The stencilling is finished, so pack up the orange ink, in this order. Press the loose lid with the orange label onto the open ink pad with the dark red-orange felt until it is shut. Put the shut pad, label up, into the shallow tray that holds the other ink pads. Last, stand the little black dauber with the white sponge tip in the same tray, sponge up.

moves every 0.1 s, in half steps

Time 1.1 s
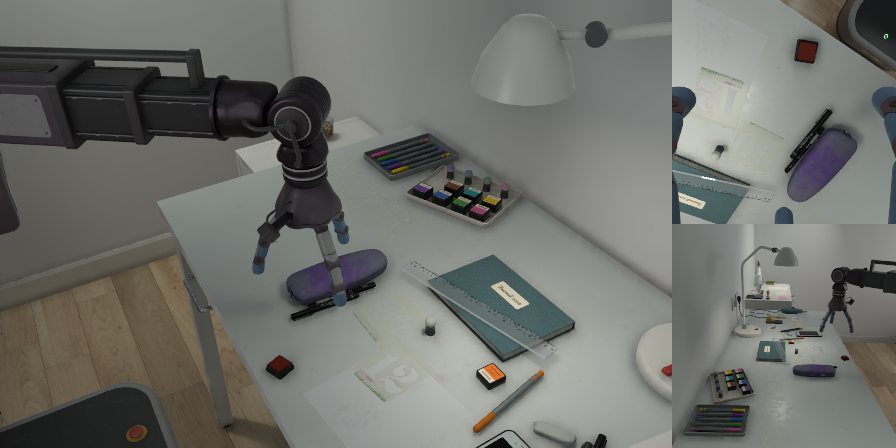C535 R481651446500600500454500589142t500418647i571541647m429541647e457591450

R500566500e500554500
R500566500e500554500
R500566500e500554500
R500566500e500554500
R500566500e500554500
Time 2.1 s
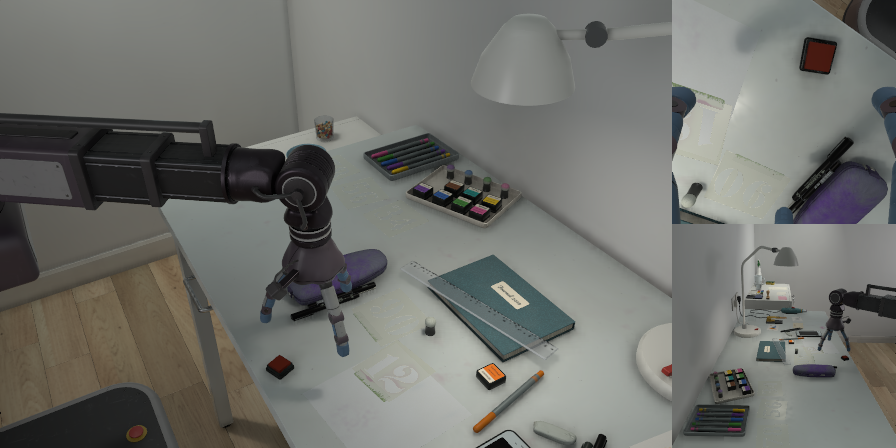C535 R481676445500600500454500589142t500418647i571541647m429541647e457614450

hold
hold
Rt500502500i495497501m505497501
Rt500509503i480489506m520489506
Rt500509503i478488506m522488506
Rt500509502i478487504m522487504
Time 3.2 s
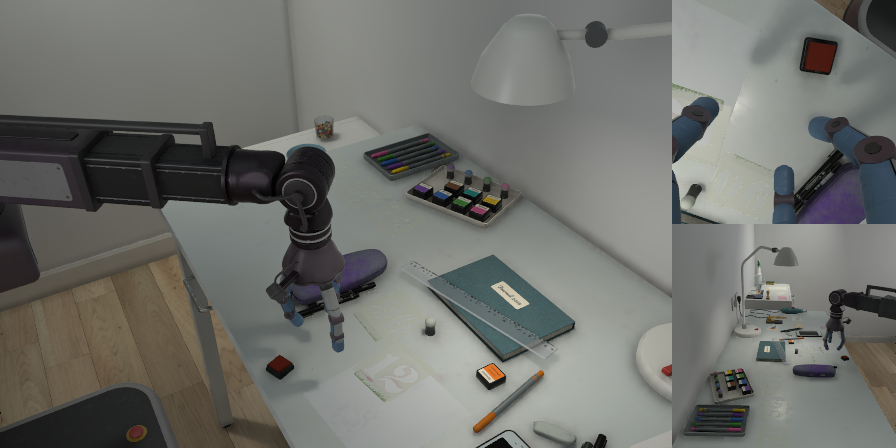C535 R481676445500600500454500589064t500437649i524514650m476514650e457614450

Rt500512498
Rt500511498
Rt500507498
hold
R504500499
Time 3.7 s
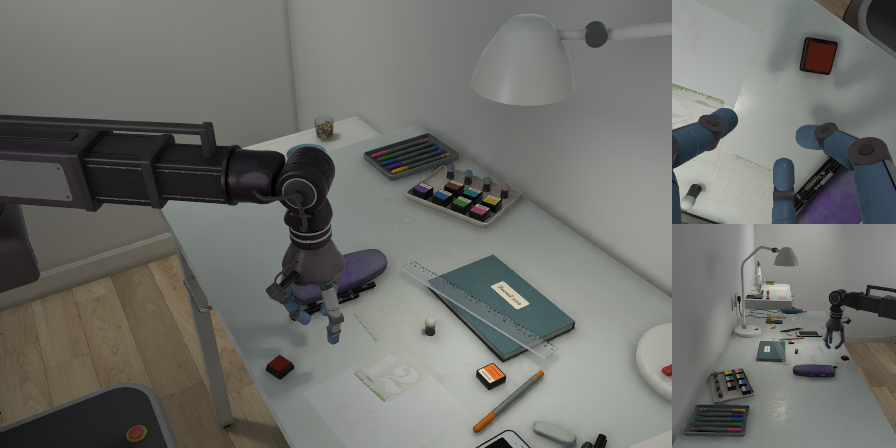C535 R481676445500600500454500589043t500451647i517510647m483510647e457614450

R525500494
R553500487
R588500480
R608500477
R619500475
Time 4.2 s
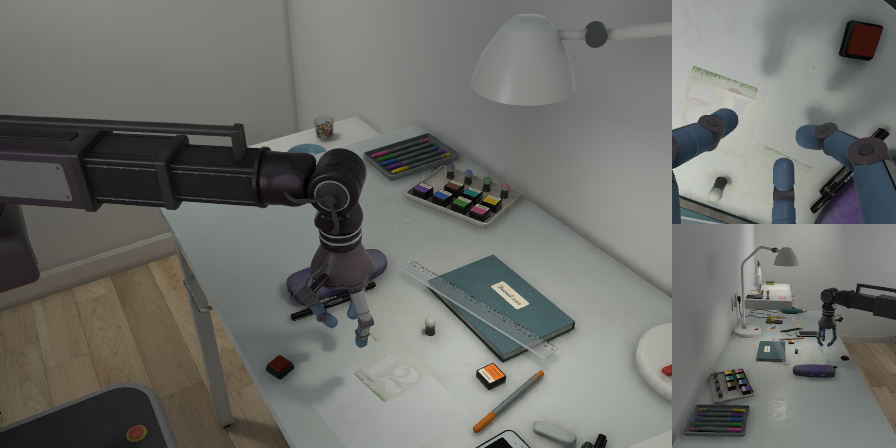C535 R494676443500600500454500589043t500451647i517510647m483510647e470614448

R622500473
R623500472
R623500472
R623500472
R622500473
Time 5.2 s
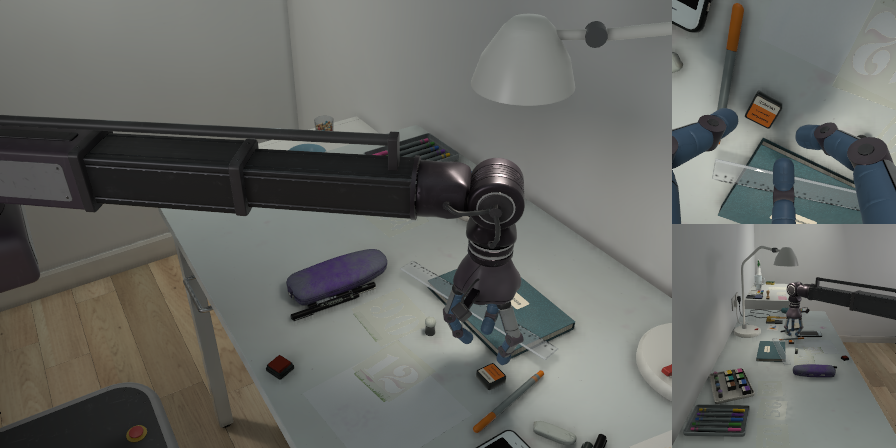C535 R543676432500600500454500589043t500451647i517510647m483510647e519614437

hold
hold
hold
R497500503
R495500507
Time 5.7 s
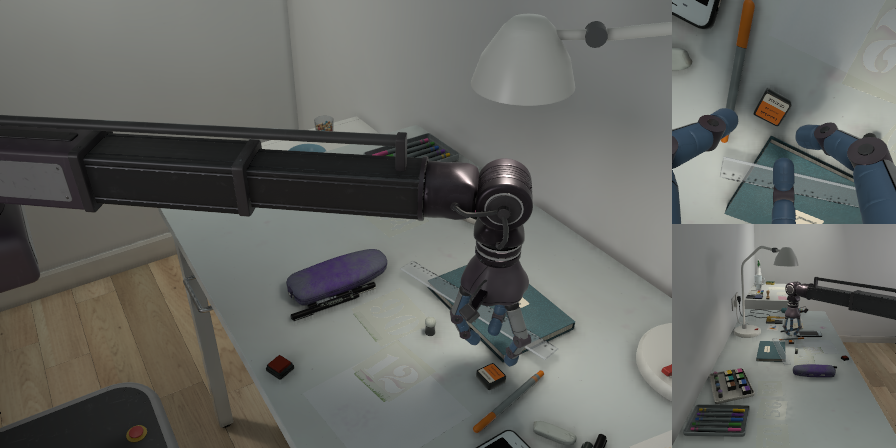C535 R544676431500600500454500589043t500451647i517510647m483510647e520614436

hold
R497500503
hold
hold
R500504500
R500518500e500518500
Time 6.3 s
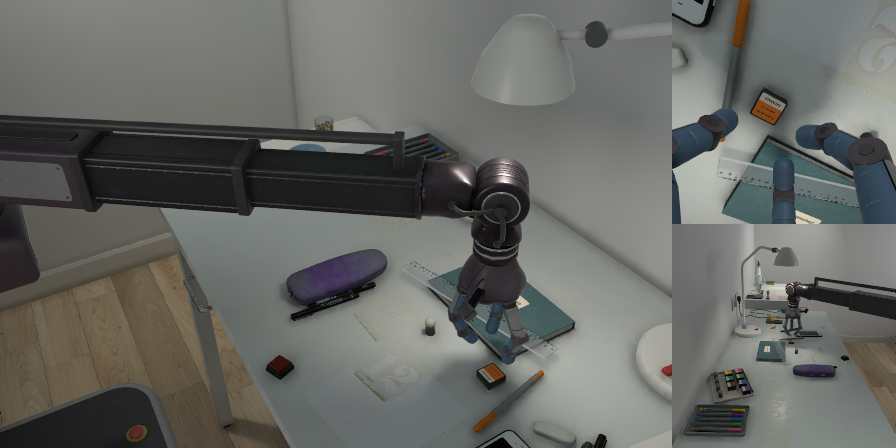C535 R544676432500600500454500589043t500451647i517510647m483510647e519614437

R500536500e500536500
R500554500e500548500
R500562500e500554500
R500562500e500554500
R500556500e500554500
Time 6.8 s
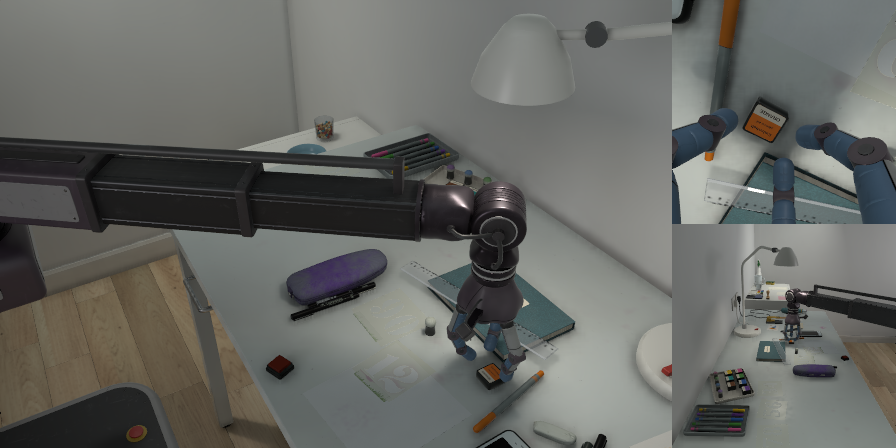C535 R544686432500600500454500589043t500451647i517510647m483510647e519625437

R500540500e500540500
hold
hold
hold
hold
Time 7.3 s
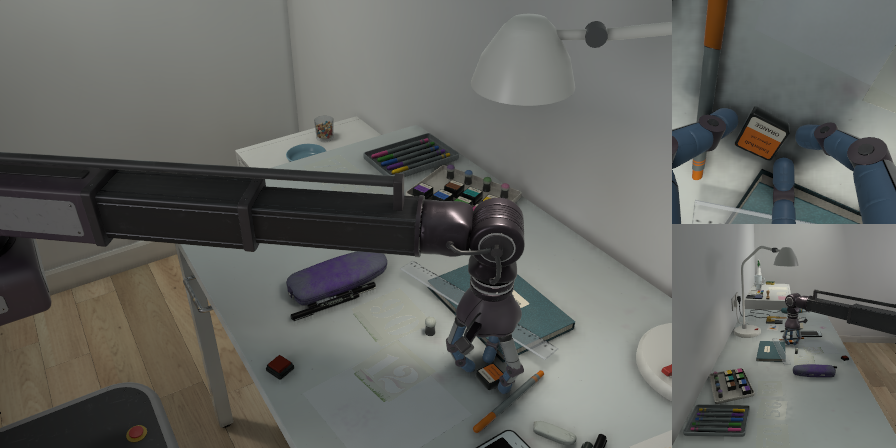C535 R544691432500600500454500589043t500451647i517510647m483510647e519630437

hold
Rt500505500i495497500m505497500
hold
Rt500505500i495497500m505497500
Rt500505500i495497500m505497500
Rt500505500i495497500m505497500
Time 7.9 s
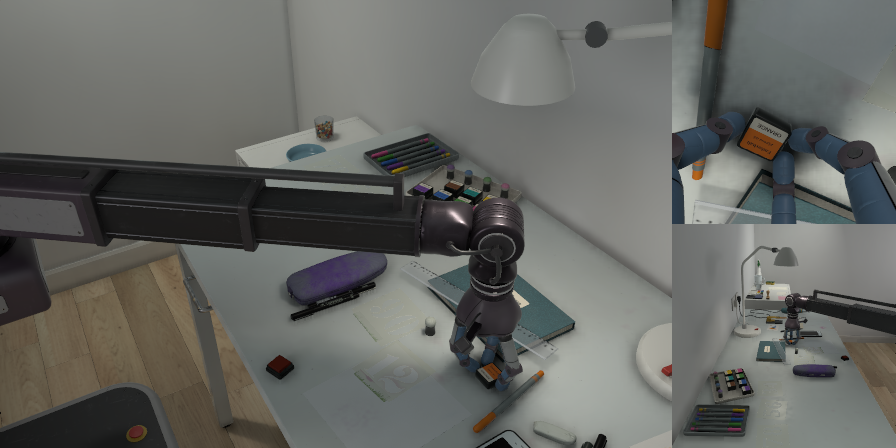C535 R544691432500600500454500589030t500457647i512506647m488506647e519630437

Rt500505500i495497500m505497500
Rt500499500i499499499m506497499
Rt500501500i497498499m503498499
Rt500514497i484491490m515491490
Rt500528491i471483476m527483475
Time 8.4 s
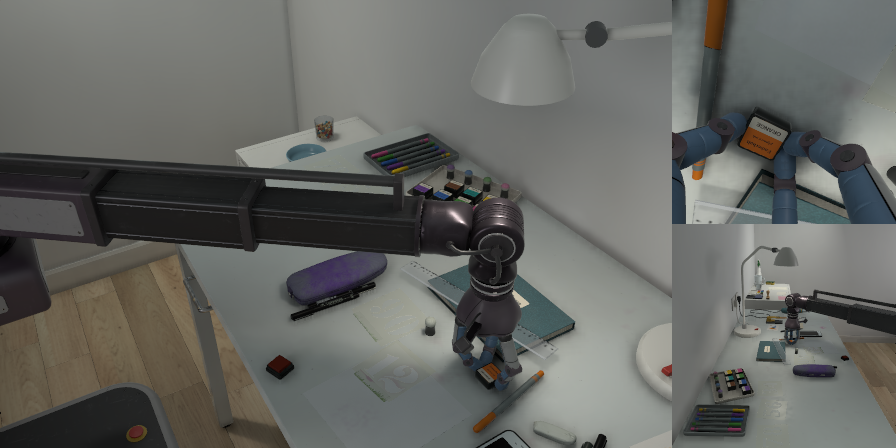C535 R544691432500600500454500589020t500459647i506504646m494504646e519630437

Rt500537484i464479462m535479462
Ri466480464
Rt500536485i466479464m534479464
Ri466479464
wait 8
R500496500
R500484500e500484500
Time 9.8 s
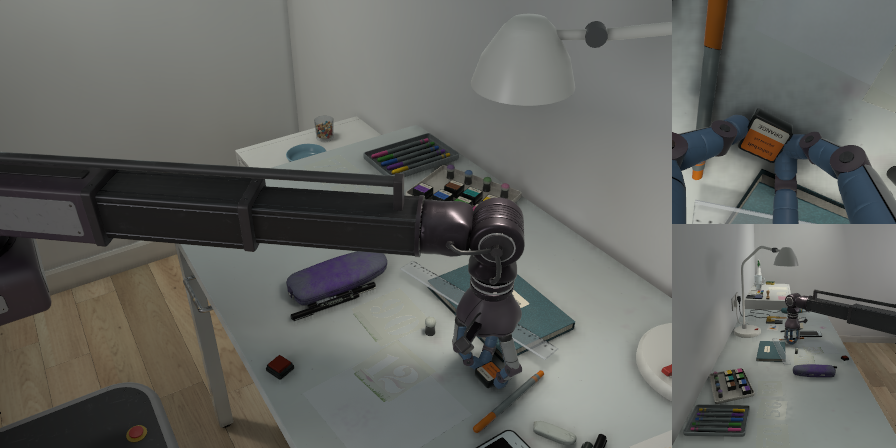C535 R544691432500600500454500589018t500462646i505504645m495505645e519629437

R500466500e500468500
R500450500e500454500
R500440500e500446500
R500440500e500446500
R500446500e500448500
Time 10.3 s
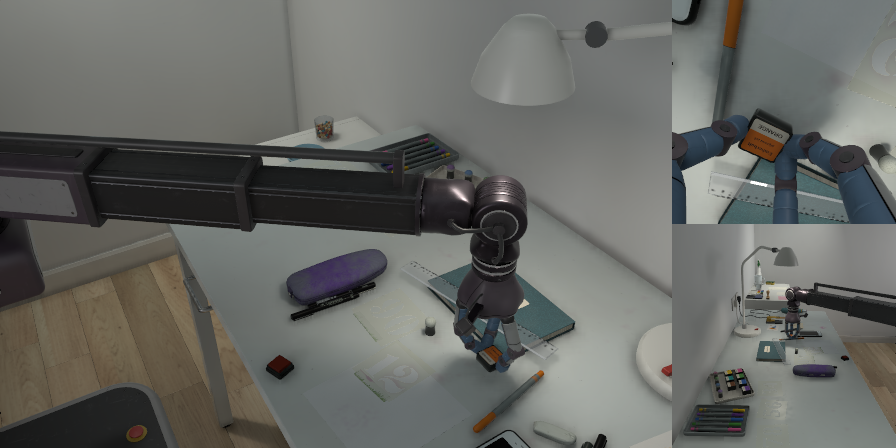C535 R544681432500600500454500589018t500462646i505504645m495505645e519620437

R500462500e500462500
hold
hold
hold
hold
hold
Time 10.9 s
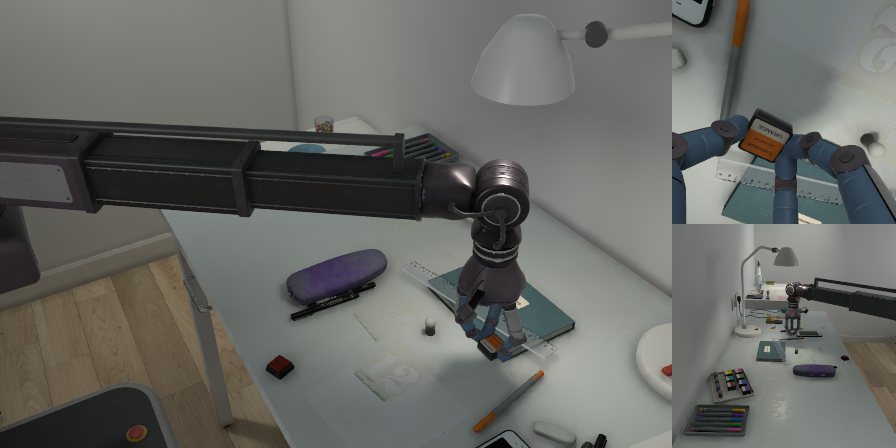C535 R544676432500600500454500589018t500462646i505504645m495505645e519615437

R476500502500498500500
R447500505500494500500
R414500508500490500500
R396500512500486500500
R385500512500486500500
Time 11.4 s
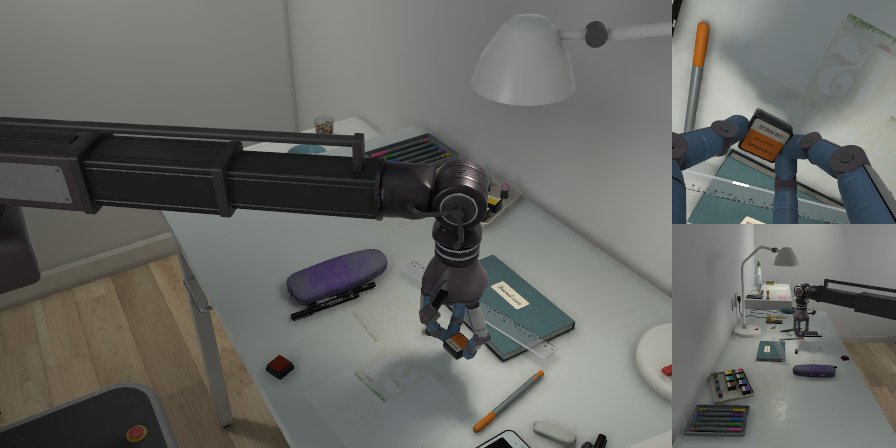C535 R528676434500600500448500585018t500462646i505504645m495505645e506615438

R381500513500486500500
R381500511500486500500
R381500511499486502500
R383500512499486502500
R381500511499486502500
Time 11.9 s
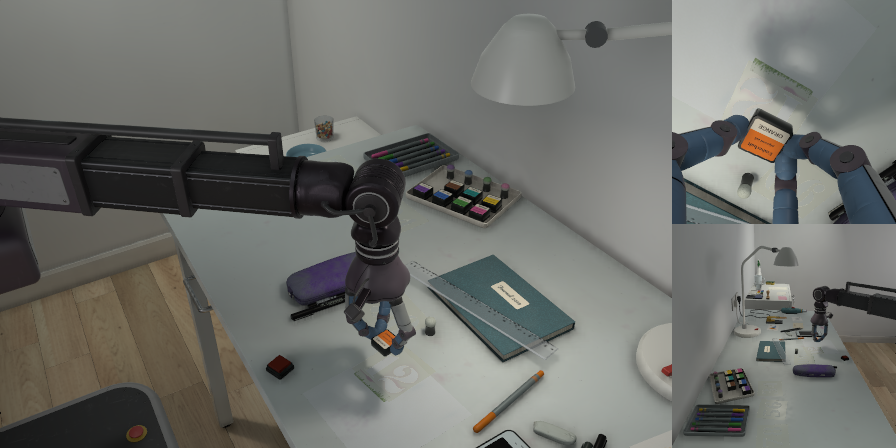C535 R502676436500600500439500579018t500462646i505504645m495505645e480615442

R381500511500484500500
R381500511500484500500
R383500512500486500500
R385500512501486503500
R392500510501488503500
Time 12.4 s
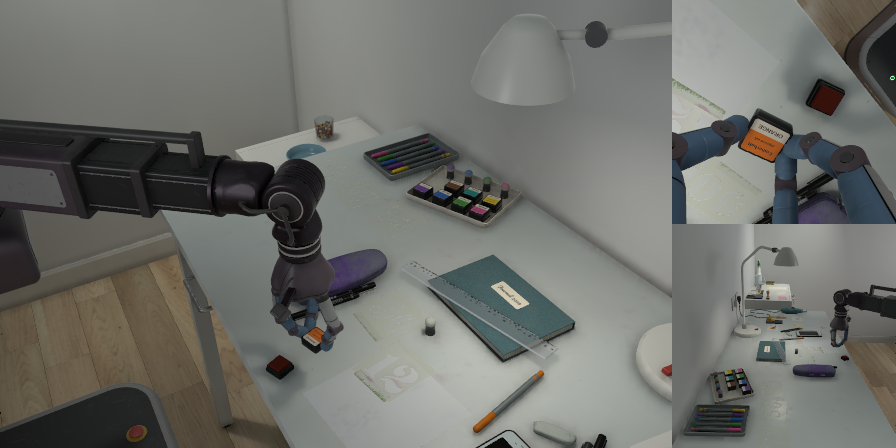C535 R478676438500600500431500572018t500462646i505504645m495505645e453615445

R405500511500488500500
R427500508500490500500
R447500506
R471500503
hold
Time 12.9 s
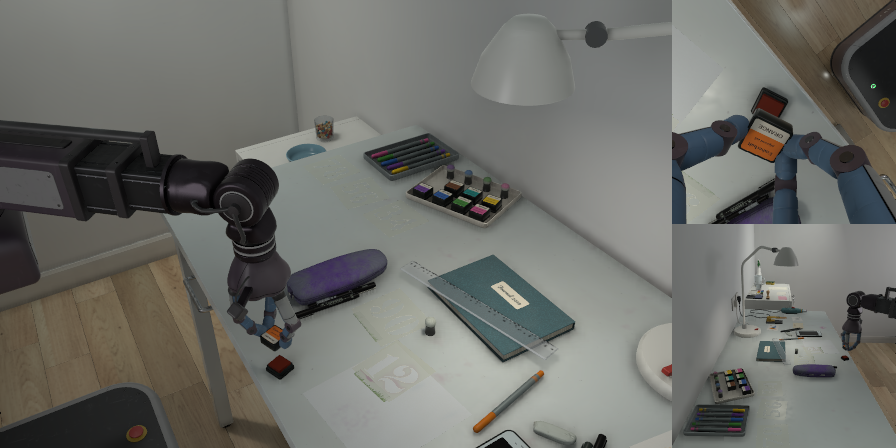C535 R462676440500600500427500568018t500462646i505504645m495505645e438615447

R498500499
hold
hold
R500506500
R500518500e497520501
R500536500e497534501
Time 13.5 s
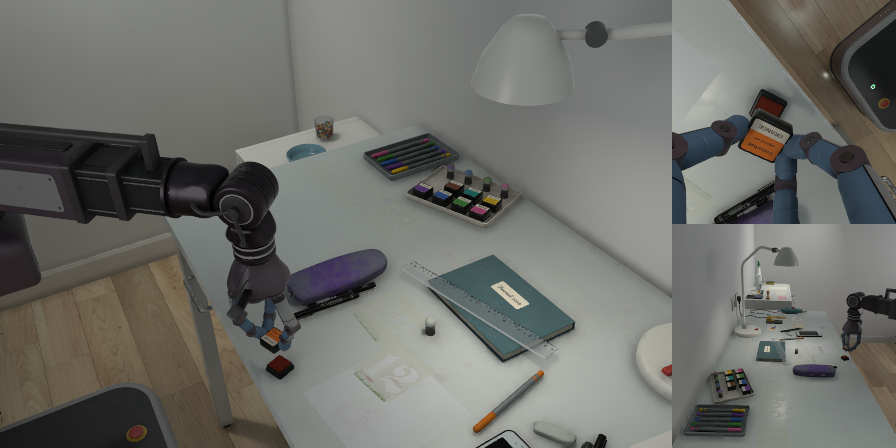C535 R461678440500600500427500568018t500462646i505504645m495505645e438616447

R500550500e497546501
R500552500e497552501
R500542500e497542501
R500524500e497524501
hold
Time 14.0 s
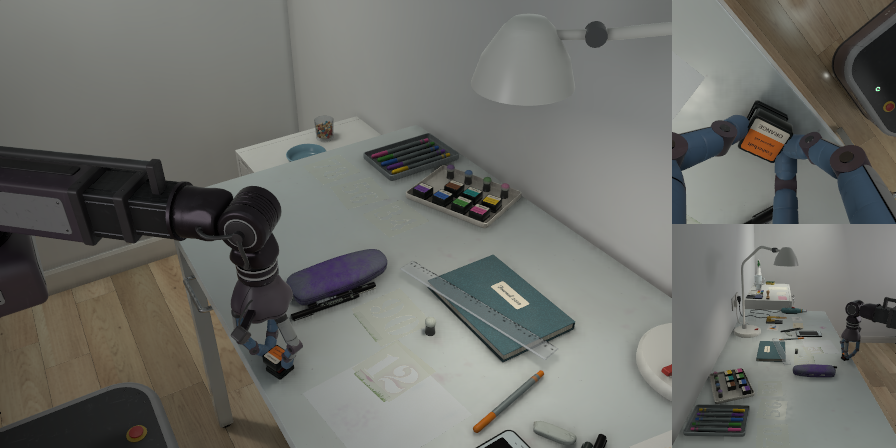C535 R461687440500600500427500568018t500462646i505504645m495505645e438625447

hold
hold
R503500499500496500500
R505500498500494500500
hold
hold
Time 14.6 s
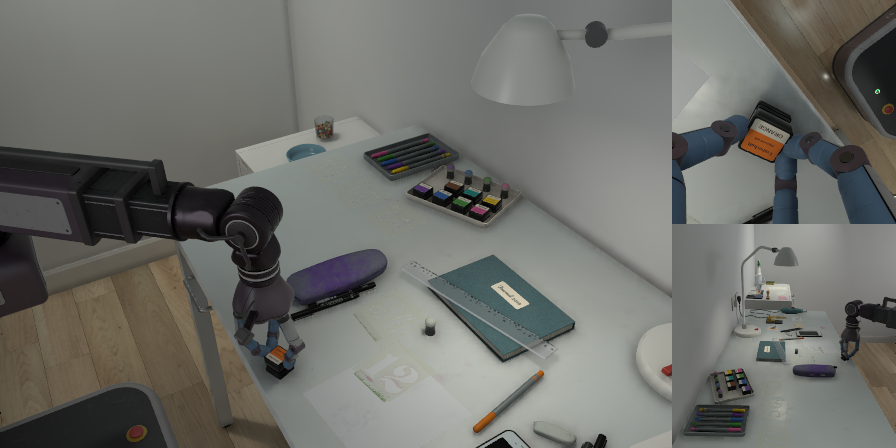C535 R462687440500600500425500566018t500462646i505504645m495505645e438626446

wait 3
R500502500
R500506500
R500508500
R500510500
R500510500
R500510500
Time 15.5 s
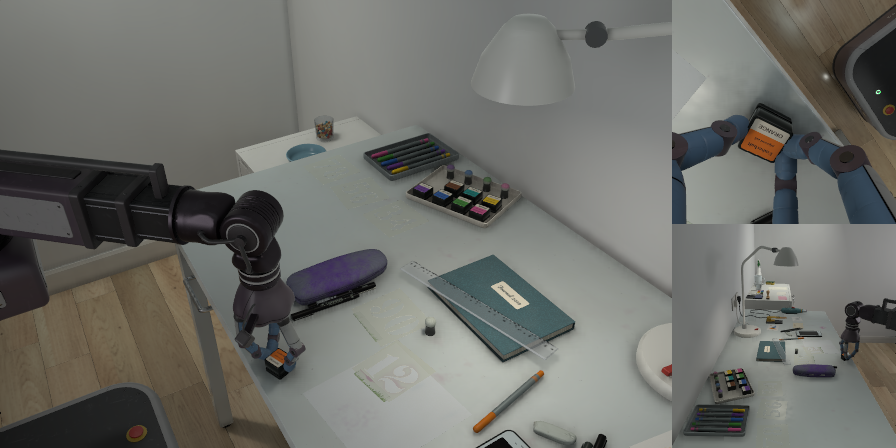C535 R462689440500600500425500566018t500462646i505504645m495505645e438627446

R500510500
R500510500
R500510500
R500508500
R502500501
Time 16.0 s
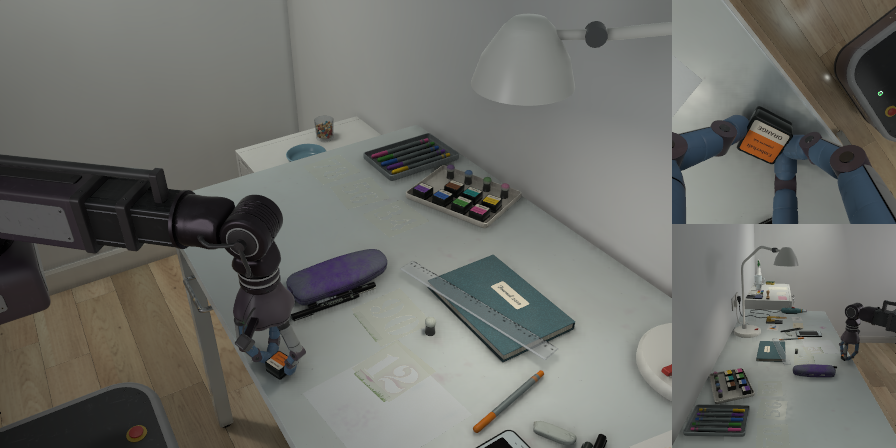C535 R462690440500600500425501566018t500461646i504504645m495504645e438629447

hold
Ri466479465
hold
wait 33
R501500498
R501490498e501490498
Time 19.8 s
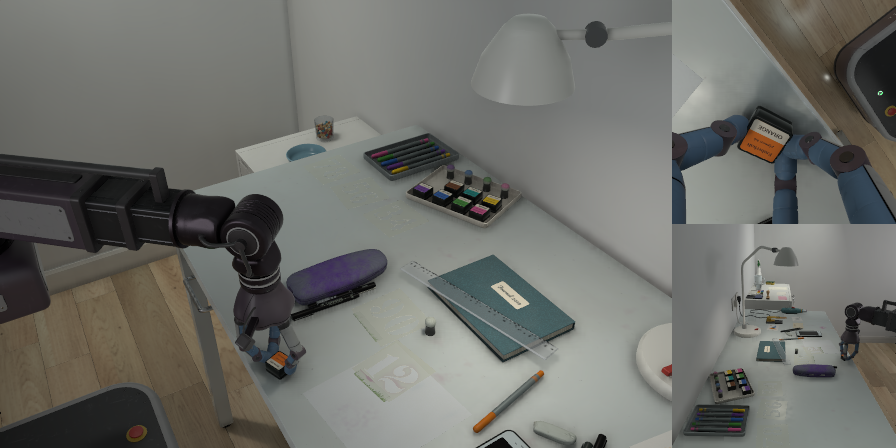C535 R462690440500600500425500566018t500461646i504504645m495504645e438629447

R500474500e501474498
R500454500e500458500
R500442500e500448500
R500438500e500446500
R500446500e500446500
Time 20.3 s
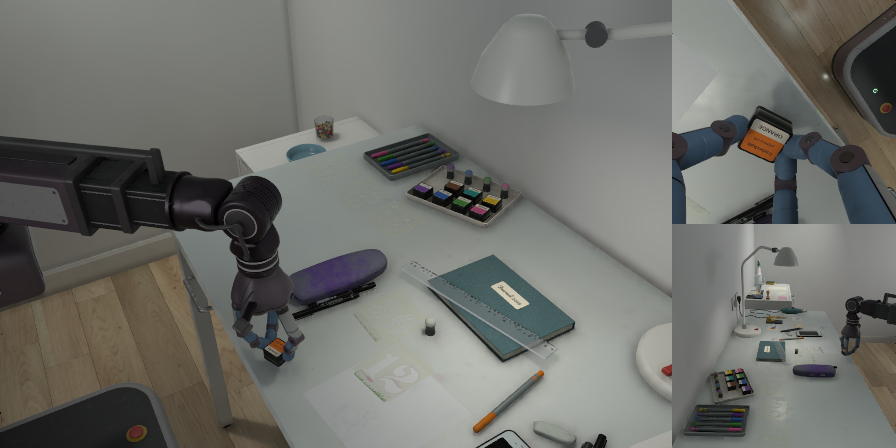C535 R462682440500600500425500566018t500461646i505504645m495504645e438620446

R500460500e499460502
hold
hold
hold
hold
hold
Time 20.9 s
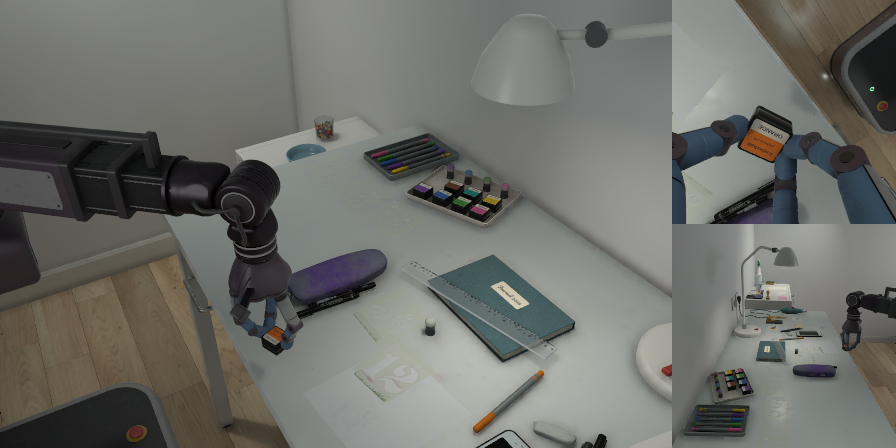C535 R462677440500600500425500566018t500461646i505504645m495504645e438615446

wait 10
R513500522
R530500547500498500500
R547500576500496500500
R558500593500494500500
R563500603500494500500
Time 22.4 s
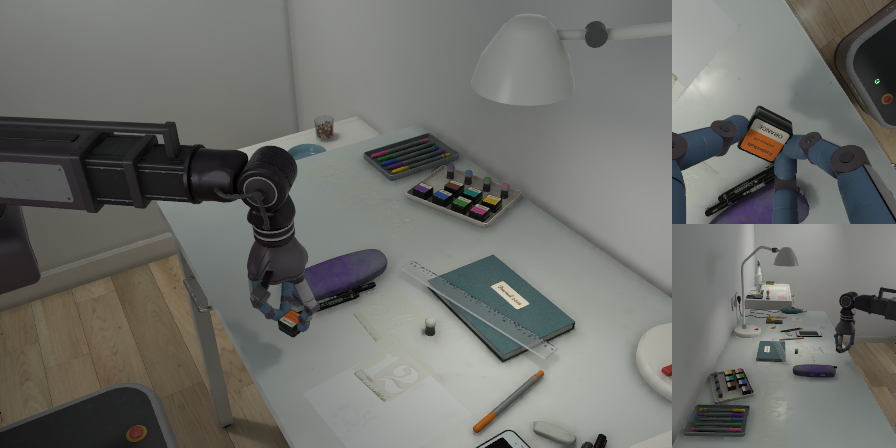C535 R469677451499600500423500564018t500461646i505504645m495504645e445615455

R566500606501494498500
R566500606501494498500
R564500606501494498500
R564500606500494500500
R564500606502494501500
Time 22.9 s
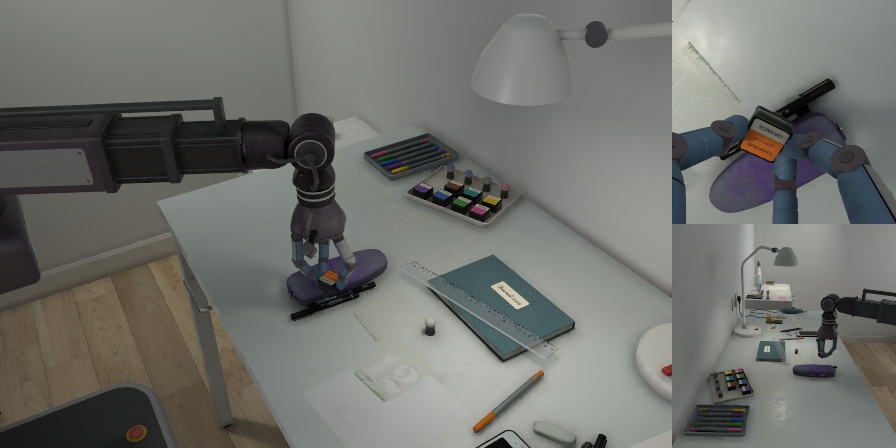C535 R484677475500600499420501561018t500461646i505504645m495504645e459615475

R567500604502494501500
R567500604502494501500
R566500606500494500500
R564500606501494498500
R564500606501494498500
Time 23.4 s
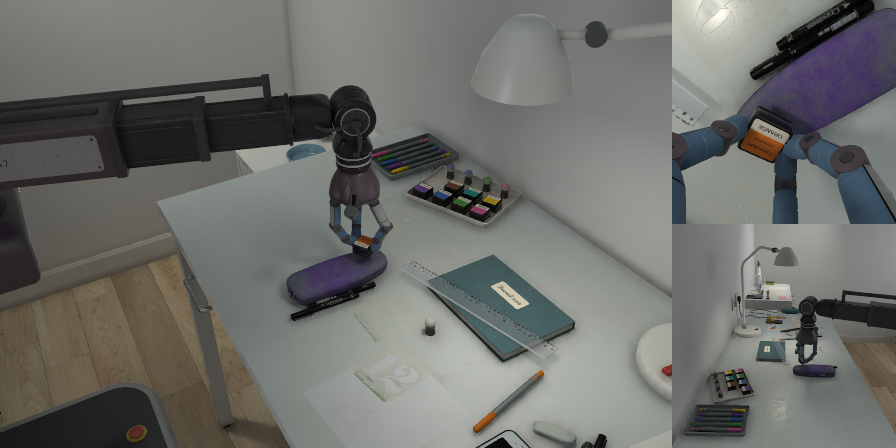C535 R499677499500600499418500557018t500461646i505504645m495504645e474615496

R564500606503494499500
R566500606502494501500
R567500604500494500500
R565500604500494500500
R564500606500494500500
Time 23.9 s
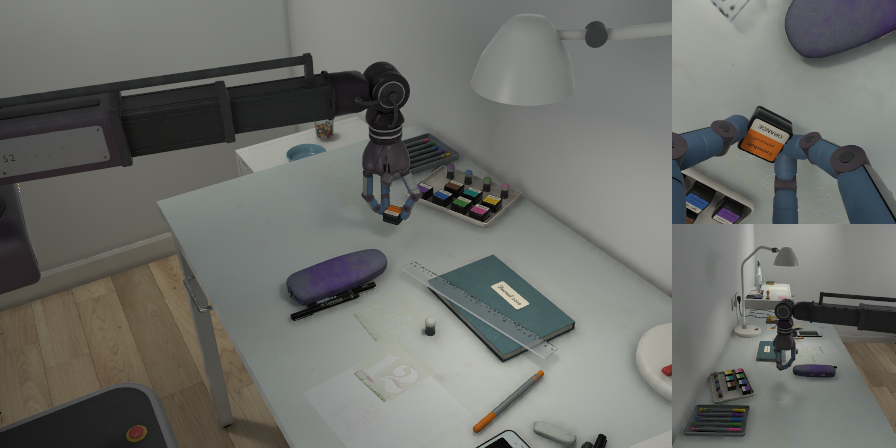C535 R514677523500600499415500553018t500461646i505504645m495504645e490615517

R564500606502494501500
R566500606500494500500
R566500606501494498500
R566500606501494498500
R565500604503494499500
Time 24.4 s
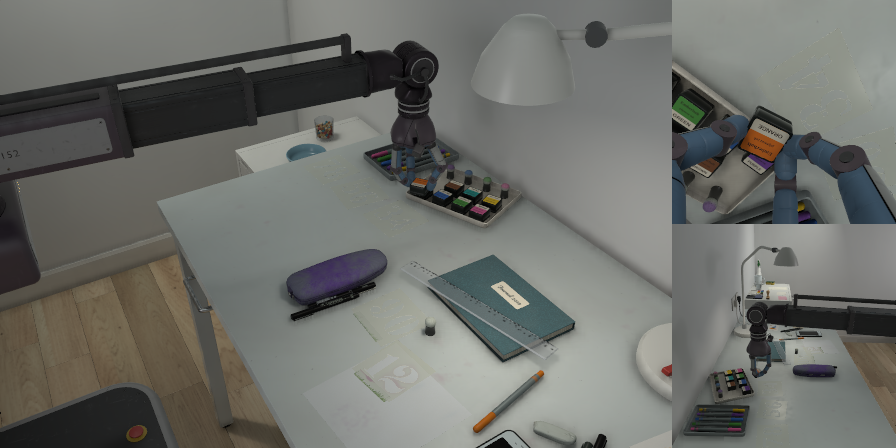C535 R528677547500600499413500549018t500461646i505504645m495504645e505615538

R563500603502494501500
R559500595
R552500586500496500500
R542500566
R530500547501496498500
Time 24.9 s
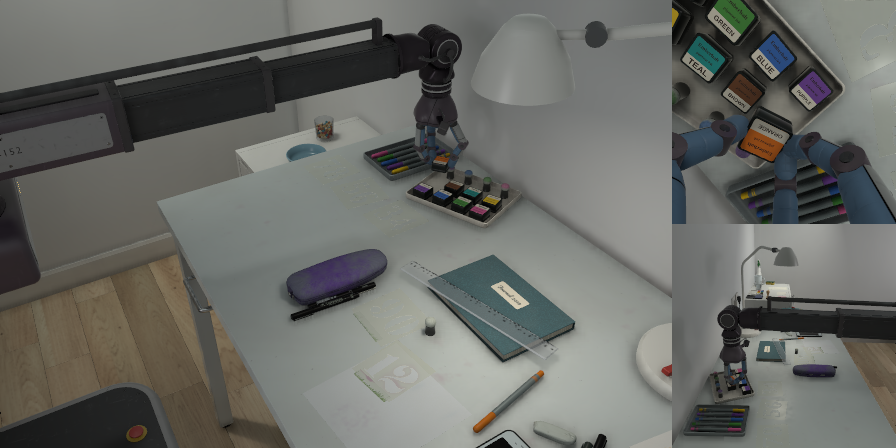C535 R541677567500600500411500546018t500461646i505504645m495504645e518615557

R516500527
hold
hold
hold
hold
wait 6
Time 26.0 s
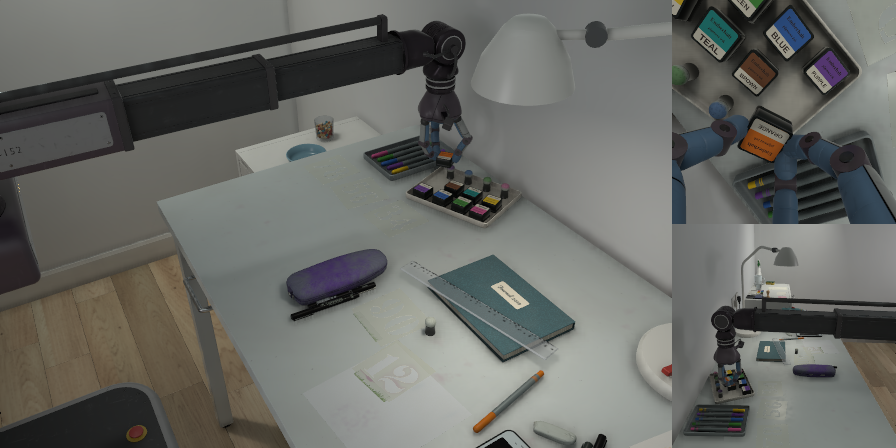C535 R543677571500600500410500545018t500461646i505504645m495504645e520615560

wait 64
R499500497
hold
hold
hold
hold
R500502500
R500510500e502510501
R500524500e502524501
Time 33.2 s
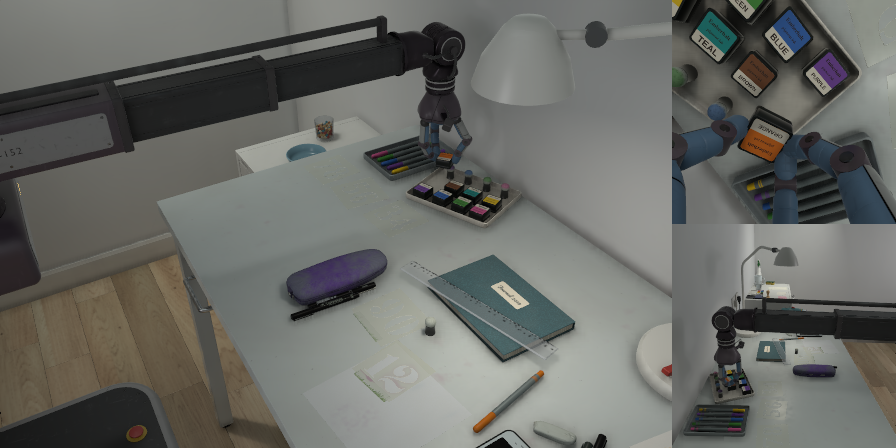C535 R543677570500600500410500545018t500461646i505504645m495504645e520615560

R500536500e502536501
R500538500e502538501
R500526500e502526501
hold
R500502500
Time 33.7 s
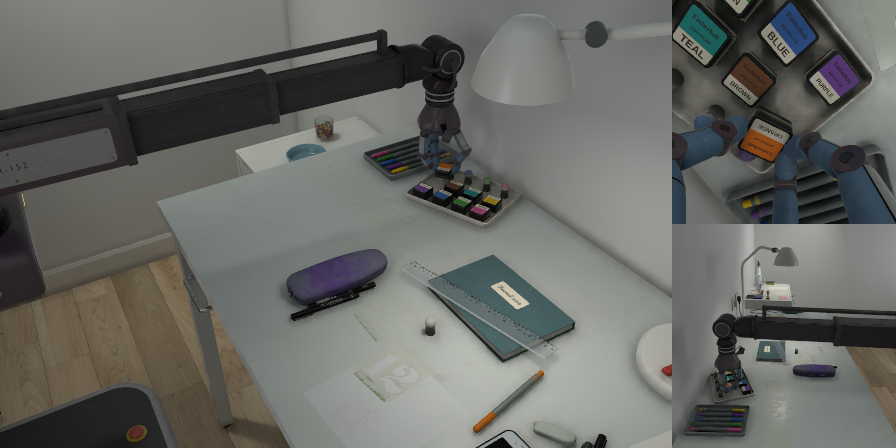C535 R543683570500600500410500545018t500461646i505504645m495504645e520622560

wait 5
R500502500
R500504500
R500506500
R500508500
R500508500
